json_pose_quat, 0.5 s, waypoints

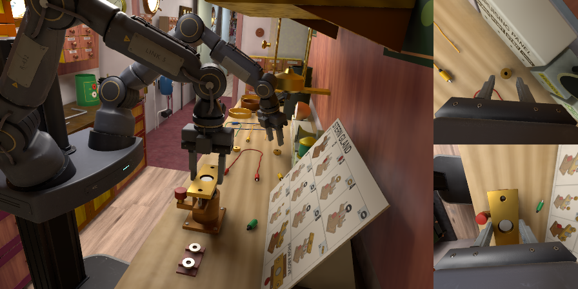R 524 -74 123, 1 0 -100, 99 16 1, 54. L 605 404 64, 21 27 -94, 79 -61 0, 45. Base. Camera 750 -629 453, -32 87 -38, 93 36 4
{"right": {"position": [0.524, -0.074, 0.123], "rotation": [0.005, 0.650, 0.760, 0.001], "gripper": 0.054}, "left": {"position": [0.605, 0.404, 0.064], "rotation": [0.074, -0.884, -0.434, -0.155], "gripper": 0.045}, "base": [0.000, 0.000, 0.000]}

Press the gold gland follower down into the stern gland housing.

{"right": {"position": [0.524, -0.075, 0.128], "rotation": [0.003, 0.650, 0.760, -0.001], "gripper": 0.069}, "left": {"position": [0.604, 0.397, 0.065], "rotation": [0.070, -0.892, -0.419, -0.153]}}
